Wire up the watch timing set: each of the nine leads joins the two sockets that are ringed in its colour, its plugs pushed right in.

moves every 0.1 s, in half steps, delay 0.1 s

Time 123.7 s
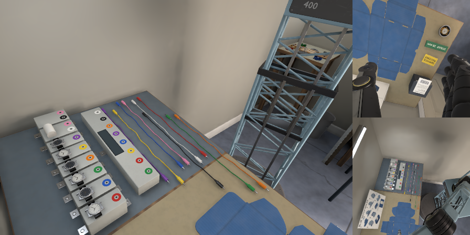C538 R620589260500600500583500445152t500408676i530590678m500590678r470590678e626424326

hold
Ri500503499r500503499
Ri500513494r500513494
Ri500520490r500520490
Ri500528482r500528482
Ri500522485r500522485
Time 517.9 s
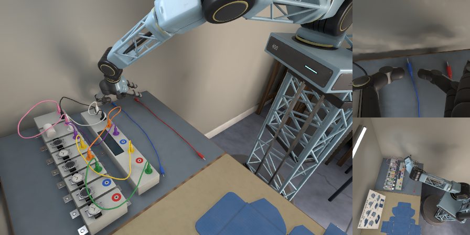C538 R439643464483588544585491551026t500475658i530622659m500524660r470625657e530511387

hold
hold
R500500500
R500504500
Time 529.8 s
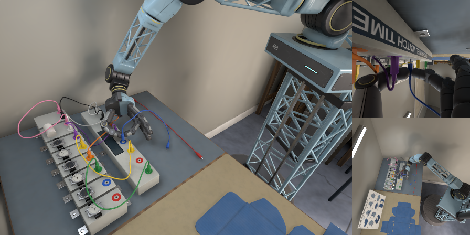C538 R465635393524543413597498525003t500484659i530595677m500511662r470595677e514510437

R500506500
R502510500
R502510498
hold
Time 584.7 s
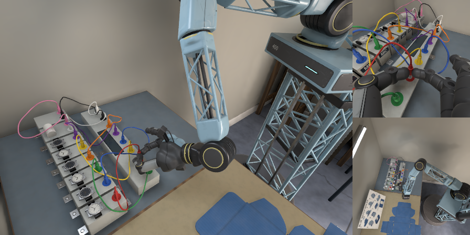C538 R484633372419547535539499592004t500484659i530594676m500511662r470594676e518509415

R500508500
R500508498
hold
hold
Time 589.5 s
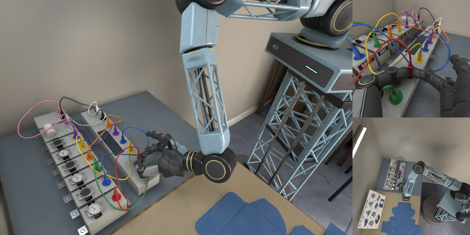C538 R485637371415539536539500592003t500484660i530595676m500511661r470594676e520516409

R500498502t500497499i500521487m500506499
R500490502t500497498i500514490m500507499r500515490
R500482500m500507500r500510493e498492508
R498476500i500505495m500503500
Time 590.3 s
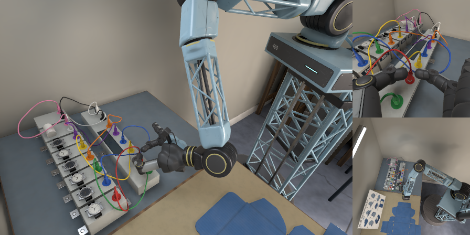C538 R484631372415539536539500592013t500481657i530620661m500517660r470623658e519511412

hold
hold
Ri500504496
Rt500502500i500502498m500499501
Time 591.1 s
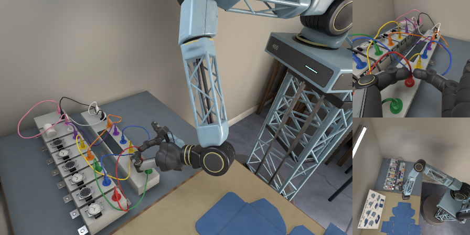C538 R482631372415539536539500592005t500485658i530622659m500513660r470623658e519511412

R500502500t500498500m500495500
R500508500t500504497i500502498m500493496r500501499
R500512500t500513492i500499501m500481487r500498502
R500516500t500520487i500495504m500472478r500494505
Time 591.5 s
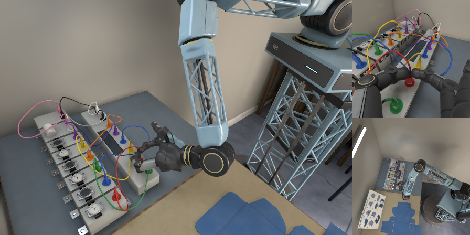C538 R482632372415539536539500592001t500485658i530622660m500509660r470623659e519511412

R500520502t500521487i500492506m500470477r500491507
R500522502i500491507m500471478r500491507
R500524502i500492506m500471479r500493505
R500524502i500492505
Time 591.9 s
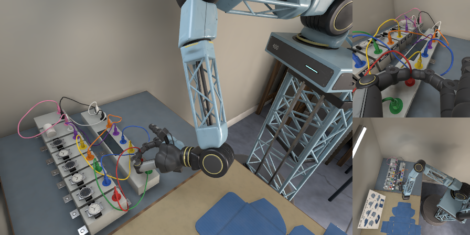C538 R482633372415539536539501592000t500487656i530614666m500509658r470611669e519513412

R504524502i500496503r500499501
R502526502i500496502
R502528502i500496502
R502530502i500498501
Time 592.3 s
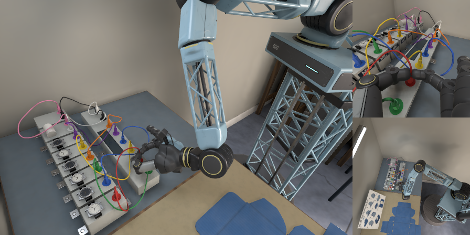C538 R482634372415539536539501592000t500487656i530607671m500509658r470608671e519513412

R504532502i500496502
Ri500495502
hold
Ri500495502
Ri500495502
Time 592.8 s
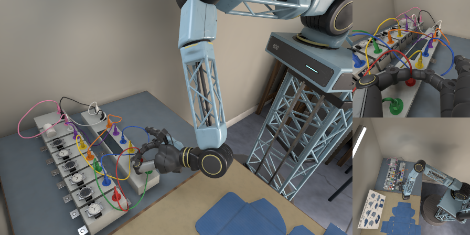C538 R482634372415540536539501592000t500487655i530599674m500509658r470608670e519513412

hold
hold
hold
R502518502502500500500t500518489m500471480
R500506502t500509495i500507497m500482489r500504497
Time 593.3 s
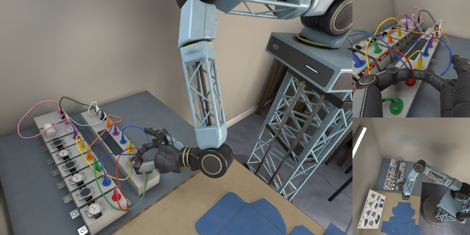C538 R482634372415540536539501592000t500487655i530596676m500509658r470608670e519513412

R500500502t500490503i500517491m500506500r500507495
R504492500500500502500t500477504i500524485m500524504r500514489
R514472494t500475504i500520486m500528504r500513490
R530448489t500480502i500514489m500523503r500510492
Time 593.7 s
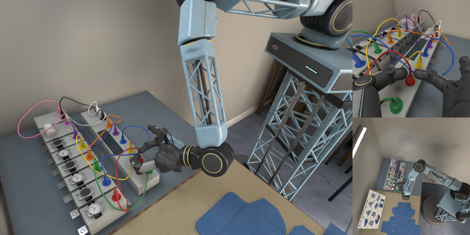C538 R482632372416540536539501592022t500476658i530614665m500521660r470618663e519512412

R550428487t500490501m500510501
R562418496t500497500m500502500
R545424533500490498500
R518438577500480496500i500501499e498416578
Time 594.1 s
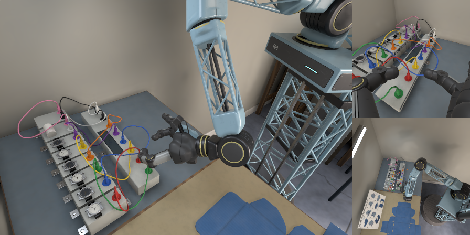C538 R493617371415540534538501592051t500462659i530624658m500536662r470624658e521501412

R485464610500470494500e495418612
R467486617500464492500
R459500617498460490500
R457502615498458490500
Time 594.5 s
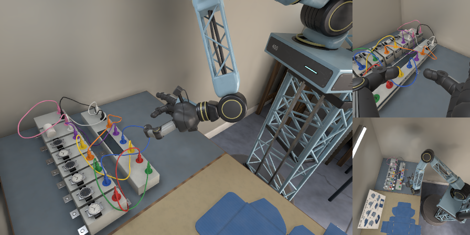C538 R489611392411544514516500599050t500462660i530624657m500536662r470623658e520484432

R459502613498458490500
R459502607498458490500
R461502603498460490500
R461502603500462492500
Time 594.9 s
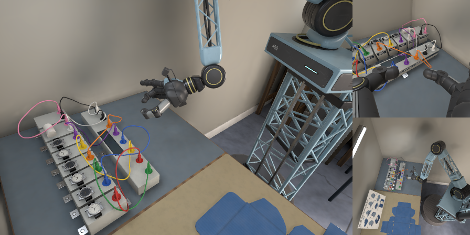C538 R481612413414550488487502599050t500462660i530625657m500536662r470623658e524471460

R461502603500464492500
R461504599498466492500
R464502591498472492500
R472502571500480494500
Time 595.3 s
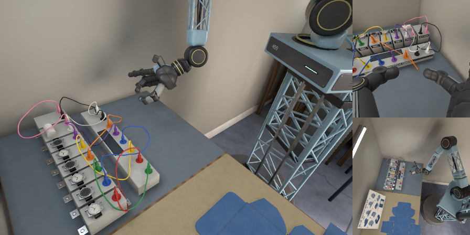C538 R473612433423554467463504593050t500462660i530625657m500536662r470623658e533464486

R481500544500488496500
R492500518
R496500506500498500500
hold
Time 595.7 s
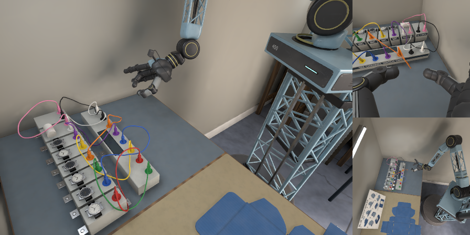C538 R470612441427556461456505590050t500462660i530625657m500536662r470623658e539463498

hold
hold
hold
hold
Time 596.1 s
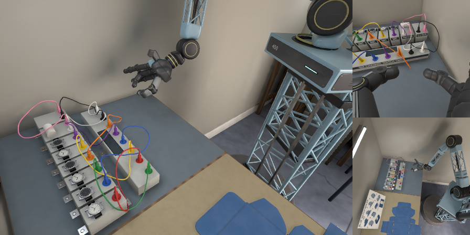C538 R470612441427556461456505590050t500462660i530625657m500536662r470623658e539463498

hold
hold
hold
hold
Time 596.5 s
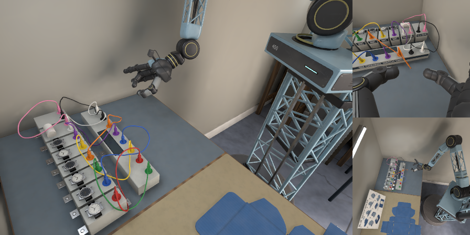C538 R470612441427556461456505590050t500462660i530625657m500536662r470623658e539463498

done
